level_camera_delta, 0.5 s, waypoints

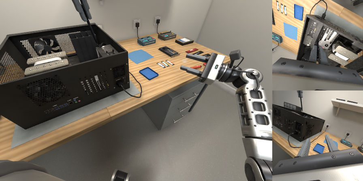R 215 243 409, -83 0 55, 47 -51 72, 50. L -169 82 433, 3 96 28, -74 21 -64, 8. Camera 409, 0 71 70, 100 0 0

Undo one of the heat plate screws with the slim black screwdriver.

R500500500500500500500 L463597523474598519492
